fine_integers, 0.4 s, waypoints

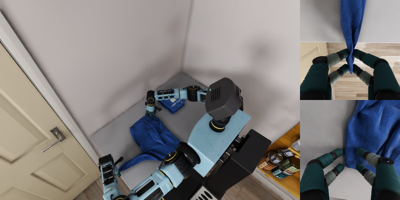R 553 -64 29, 0 0 -100, -27 96 0, 26, tips 18 -21 131, 19 21 131, -19 21 131, -19 -21 131. L 370 443 52, 1 0 -100, -100 0 -1, 1, tips 18 11 129, 19 -7 128, -19 -8 129, -19 8 129. Base. Camera -25 480 1146, 48 -44 -76, -69 -72 -2
55345,-6392,2928,4315,-31082,-28,2561,1842,-2124,13149,1857,2057,13132,-1857,2050,13132,-1857,-2062,13110,37029,44267,5229,-22190,22190,-61,131,1772,1096,12917,1857,-655,12821,-1857,-843,12877,-1857,820,12872,0,0,0

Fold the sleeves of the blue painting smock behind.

55385,-6343,2531,4320,-31112,-31,2596,1842,-2122,13154,1857,2114,13162,-1857,2106,13147,-1857,-2115,13125,37015,44186,5276,-22108,22208,-95,0,1842,-676,12018,1857,1823,11309,-1857,1696,11287,-1857,-1702,11290,-60,3,0
